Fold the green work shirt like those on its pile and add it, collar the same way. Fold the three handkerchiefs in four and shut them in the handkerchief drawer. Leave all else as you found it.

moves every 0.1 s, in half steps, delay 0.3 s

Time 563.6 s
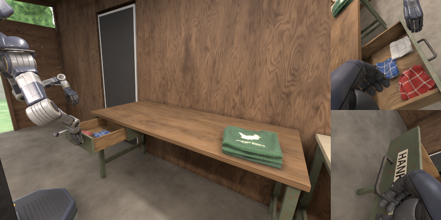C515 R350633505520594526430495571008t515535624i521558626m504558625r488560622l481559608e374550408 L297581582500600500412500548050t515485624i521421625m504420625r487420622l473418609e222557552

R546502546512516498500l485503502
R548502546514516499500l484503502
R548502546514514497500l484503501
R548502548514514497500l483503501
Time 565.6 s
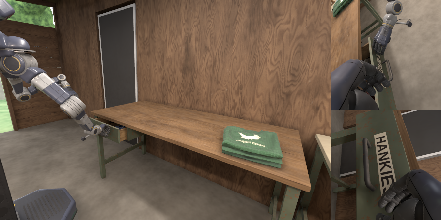C515 R383636549543572554455465582008t515535624i521558626m504558625r488557621l475561609e383553446 L297581582500600500412500548050t515485624i521421625m504420625r487420622l473418609e222556552

hold
Rr499504501 L500504498
Rl490503501e510496504 L500506498e500508500
L500508498e500510502
Rr499505501e510502496 L502508500e500512502
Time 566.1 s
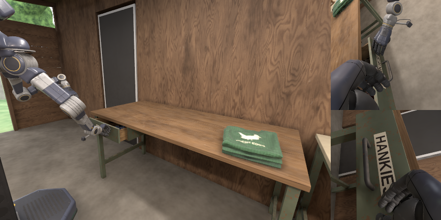C515 R384636548543572554456464582008t515535624i521558626m504558625r488558621l474561609e383553446 L297581582500600500412500548050t515485624i521421625m504420625r487420622l473418609e222557552

Re510504494 L502512500e500512502
Rr499505502l490502501e510506494 L500514498e500516500
Re510506492 L500516498e500518500
Re510508492 L500518498e500518500
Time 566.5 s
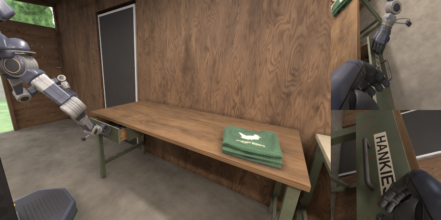C515 R384636548543572554456464582008t515535624i521558626m504558625r488558621l474561610e384554444 L297583582500600500412500548050t515485624i521421625m504420625r487420622l473418609e222559552

Re508510490 L500520500e500520500
Rr499505502e508512488 L502522500e500522500
Re508514488 L502522498e500524502
Re508516488 L500522498e500524500
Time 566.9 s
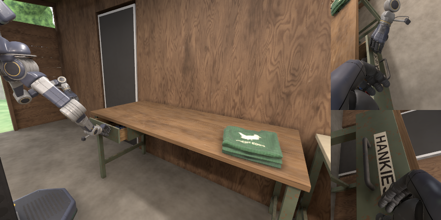C515 R384636548543572554456464582008t515535624i521558626m504558625r488558621l474560610e385558441 L297587582500600500412500548050t515485624i521421625m504420625r487420622l473418609e222563552

Re507516486 L500524498e500524500
Re505518486 L500526500e500526500
Re505520486 L500526500e500526500
Rr499506502l491502500e503522486 L500524498e500526500
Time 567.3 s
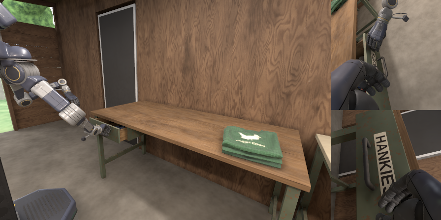C515 R384636548543572554456464582008t515535624i521558626m504558625r488558621l473560610e385562437 L297592582500600500412500548050t515485624i521421625m504420625r487420622l473418609e222569552

Re499524484 L502524498e500526500
Re497526484 L502524498e500526502
Re495528486 L500524500e500524500
Re489532484 L500524500e500524500
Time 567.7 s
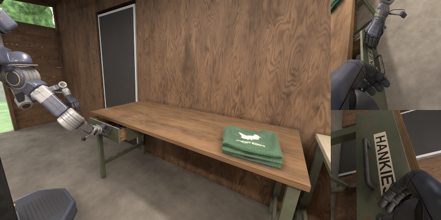C515 R384636548543572554456464582008t515535624i521558626m504558625r488559621l472559609e384569433 L297599582500600500412500548050t515485624i521421625m504420625r487420622l473418609e222575552

Re483536483 L500522500e500524500
Rr498506502e469548481 L500520498e500522500
Re441566480 L500518498e500520500
Re430568485 L500518498e500518500
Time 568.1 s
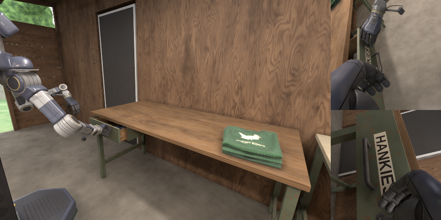C515 R384636548543572554456464582008t515535624i521558626m504558625r488559621l472559609e381577429 L297604582500600500412500548050t515485624i521421625m504420625r487420622l473418609e222580552

Re448550494 L500516500e500516500
Re472532501 L500514500e500514500
Re484522501 L500512500e500512500
Re490516504 L500510498e500508500
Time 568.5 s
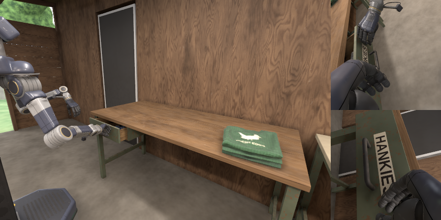C515 R384636549543572554456464582008t515535624i521558626m504558625r487559621l472559609e368590425 L297608582500600500412500548050t515485624i521421625m504420625r487420622l473418609e222584552

L500506498e500506500
L500504498
hold
Rl492503501
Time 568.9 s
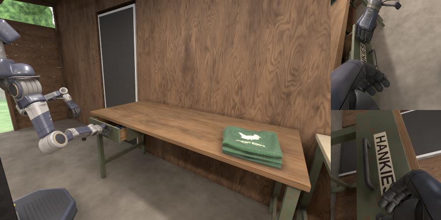C515 R384636549543572554456464582008t515535624i521558626m504558625r487559621l472559609e365594425 L297610582500600500412500548050t515485624i521421625m504420625r487420622l473418609e222586552

hold
hold
R512502504510508504500e558466502
R514512503520516509500e613426516
R520518497522520509500e591436525
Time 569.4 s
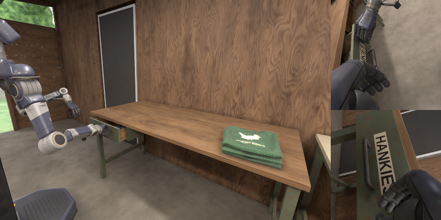C515 R384636549543572554456465582008t515535624i521558626m504558625r487559622l472559609e364594425 L297611582500600500412500548050t515485624i521421625m504420625r487420622l473418609e222586552

R522518499522520509500e535476525 L502500500
R518518501522520509500r499505502l494502500e501504520
R516518501522518511500l495501500e487516518
R514518501522518511500l497500500e481520517
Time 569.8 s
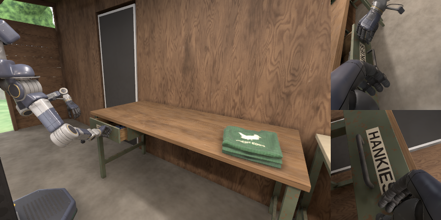C515 R385639549547564561470447579008t515535624i521558626m504558625r487559621l467561610e380584428 L297611582500600500412500548050t515485624i521421625m504420625r487420622l473418609e222586552

R512518500522518509500l498499500
R512520500522518509500l504499500
R512518500522516509500r500505502l507499499
R514512507514510507500l507500499
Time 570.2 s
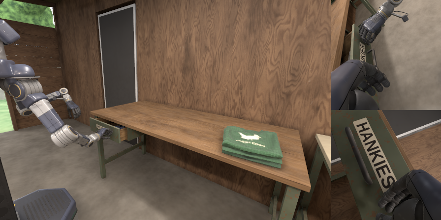C515 R387642549551557564482434573008t515535624i521558626m504558625r487559622l463561610e375588431 L297611582500600500412500548050t515485624i521421625m504420625r487420622l473418609e222586552

R517504515504504504500
R523502521r499506503l503501500
R529504525
R531504525m500502501
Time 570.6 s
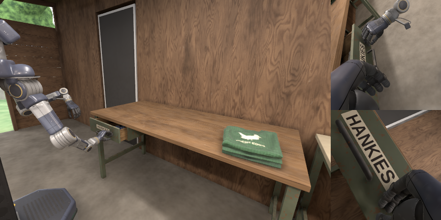C515 R388644550554552566490426566007t515535624i521558626m504557625r488557621l470560609e372592435 L297611582500600500412500548050t515485624i521421625m504420625r487420622l473418609e222586552

R531504527r499508503
R533502527m500503501
R533502527r499509503
R531502525e517488537
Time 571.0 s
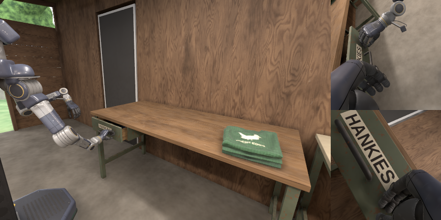C515 R392644555554552566490426566007t515535624i521558626m504557625r488557621l472561609e372591440 L297611582500600500412500548050t515485624i521421625m504420625r487420622l473418609e222586552

R531502525m500503502
R529502523
R527502521r498509503
R525500517
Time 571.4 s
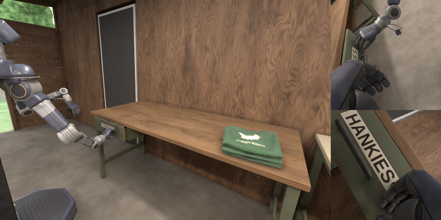C515 R396644560554552566490426567008t515535624i521558626m504558625r488558621l472561609e374590447 L297611582500600500412500548050t515485624i521421625m504420625r487420622l473418609e222586552

R523500515
hold
R516500505
Rm499503501r498508503
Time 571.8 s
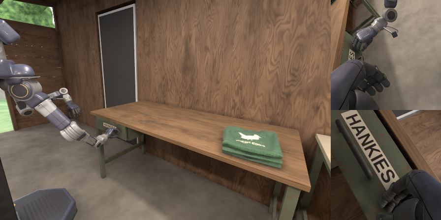C515 R399644564554552566490426567008t515535624i521558626m504558626r488559621l472561609e375589451 L297611582500600500412500548050t515485624i521421625m504420625r487420622l473418609e222586552

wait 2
R518500507
R522500511
Rr499508503
Rm500504501
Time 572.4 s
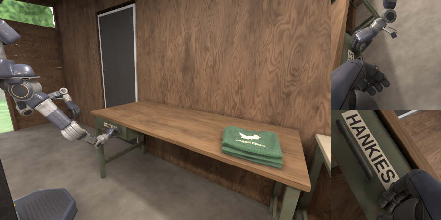C515 R399644564554552566490426567008t515535624i521558626m504558625r487559622l472561609e375589452 L297611582500600500412500548050t515485624i521421625m504420625r487420622l473418609e222586552

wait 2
R522502509m500504502r498510504
R524502511
R524502511m500506503r498512505
Rr498513505
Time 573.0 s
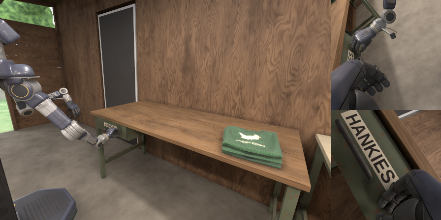C515 R399644565554552566490426566007t515535624i521558626m504557624r488557621l472561609e375589453 L297611582500600500412500548050t515485624i521421625m504420625r487420622l473418609e222586552

Rm500508504r498514505
Rm500509504r498515505
Rr498516506
R526504511m500510504r497517506
R528504513m500511505
R529504515r497518506
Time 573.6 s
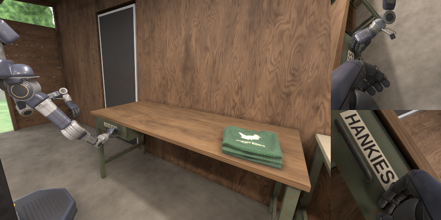C515 R399644565554551566490426566006t515535624i521558626m504555624r488555620l472561609e375589453 L297611582500600500412500548050t515485624i521421625m504420625r487420622l473418609e222586552

Rm500512505r497519506
Rm500514505r497521506
Ri500501500r496522506
R528506511m499515506 Lt500502500i500499500m500499500r500499500l500499500
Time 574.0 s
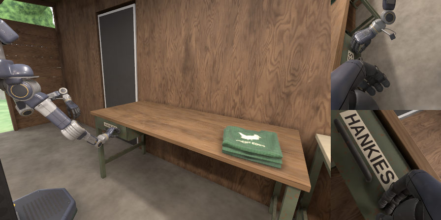C515 R399644565555551566490425566006t515535624i521558625m504555624r488555620l472561609e375589454 L297610582500600500412500548050t515485624i521420625m504420625r487420622l473418609e222586552

R518506499m499516506r496523506
R505504484m499516506r496523506 Lt500502500i500498500m500498500r500497500l500497500
R495500476e507498468 Ll500498500
R483494469496498502500t500496500i500504500m500511501r497520502l500504500e507498460 Lt500504500i500496500m500496500r500496500l500497500
R477482461490494502500t500495500i500505500m500503498r499517500l500505500 Ll500498500
R478474453482490503500t500496500m501494497r502496498l500503500 Lt500504500i500497500m500497500r500497500l500497500
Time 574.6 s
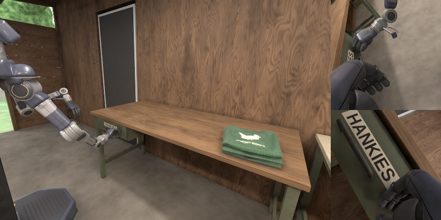C515 R398645561554553566491426567014t515535624i521558625m503570630r485573626l473561609e375590449 L298611583500600500412500548054t515488624i521419625m504419625r487418622l473415609e222586552

R480468451478490503500t500492500i500508500m500497497r503492498l500507500 Lt500503500i500497500m500497500r500497500l500497500
R480470453476490503500t500495500i500504500m500497498r502487497l500504500 Lt500504500i500496500m500496500r500496500l500497500
R480472453476490503500t500490500i500510500m500506499r501499497l500510500e491492432 Lt500504500i500496500m500496500r500496500l500497499
R482472455478490503500t500496500i500503500m500502500r501498498l500504500e480496437 Lt500504500i500497500m500497500
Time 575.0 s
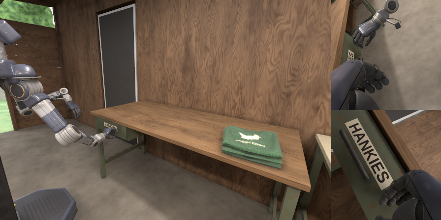C515 R394640553550561562488434574022t515529624i521565625m504568626r486576624l473567609e376588433 L297611582500600500412500548062t515492624i521415626m504415625r487414622l473412609e222587552

R487470462480490505500t500491500i500509500m500509500r501508499l500510500e492488454 Li500498500m500498500r500498500l500498499
R491468470484490505500i500507500r500506500
R493468472484490505500t500496500i500504500m500504500r500504500l500503500 Lt500502500i500498500m500498500r500498500l499495498
R495468468482490507500t500494500i500506500m500506500r500506500l500505500
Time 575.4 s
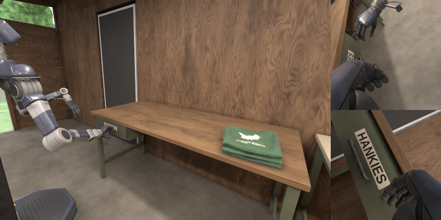C515 R389634542543573553484448584041t515519624i521575625m504575626r488576622l473578609e373587419 L297611582500600500412500548071t515496624i521410626m504410625r487410622l473412609e222586552

R495466464478490509500i500504500m500504500r500504500l500504500 Lt500502500i500498500m500498500r500498500l499495498
R493462462478488509500t500491500i500508500m500508500r500508500l500508500
R491460462478488509500t501496500i500503500m500503500r500503500l500503500 Lt500502500i500498500m500498500r501498500l499495498
R493462462478490509500t501492500i500508500m500508500r500508500l500504499
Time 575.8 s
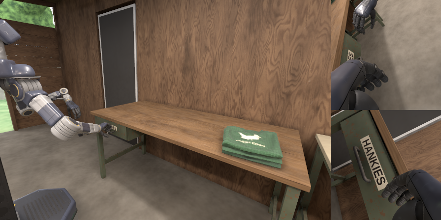C515 R388627535534583545479460589054t514513624i521581625m504581626r488582622l473584609e392564420 L297611582500600500412500548075t515498624i521408626m504408625r487408622l473410609e222586552

R493462462478490509500t500496500i500504500m500504500r500504500l500503499 Lt500502500i500498500m500498500r500498500l499495498
R493462462478488507500t500491500i500509500m500509500r500508500l500506498
R493466468480490507500t500494500i500506500
R495480482l500504499
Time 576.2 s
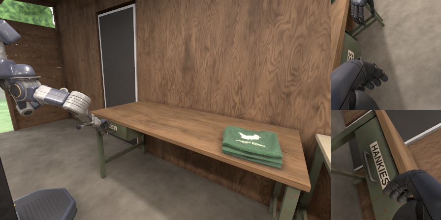C515 R386620527526590534475472593068t515505625i521588626m504588626r488589622l473590609e402536425 L297611582500600500412500548078t515500624i521407626m504407625r488406622l473408608e222586552

R498492494496498502500
Rr500501500l500502499
Rl500501500
hold
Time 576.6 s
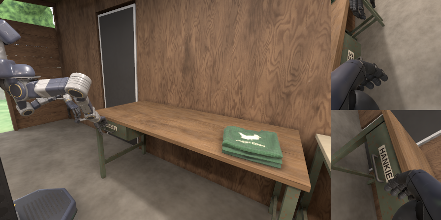C515 R385615522521594526471480594080t515500625i521594626m504594626r487594622l473594607e403522428 L297611582500600500412500548080t515501624i521406626m504406625r487405622l473407608e222586552

hold
R500500500
hold
R498500500
R498500500
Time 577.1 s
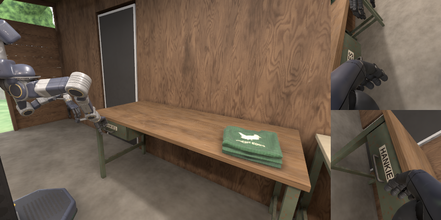C515 R385615522521594526471480594080t515499625i521594626m504595626r487595622l473596607e403522429 L297611582500600500412500548080t515501624i521406626m504406625r487405622l473407608e222586552

hold
hold
hold
hold
hold
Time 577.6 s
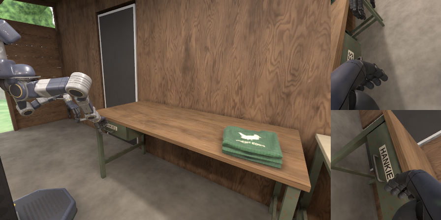C515 R385615523521594526471480594080t515499625i521594626m504595626r487595622l473596607e403522429 L297611582500600500412500548080t515501624i521406626m504406625r487405622l473407608e222586552

hold
hold
hold
hold
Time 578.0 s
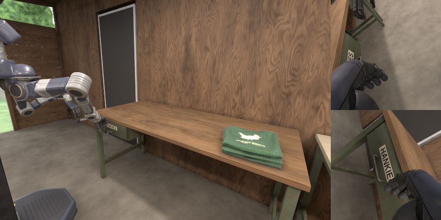C515 R385615523521594526471480594080t515499625i521594626m504595626r487595622l473596607e403522429 L297611582500600500412500548080t515501624i521406626m504406625r487405622l473407608e222586552

hold
hold
hold
hold
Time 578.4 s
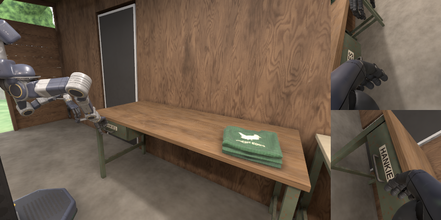C515 R385615523521594526471480594080t515499625i521594626m504595626r487595622l473596607e403522429 L297611582500600500412500548080t515501624i521406626m504406625r487405622l473407608e222586552

done
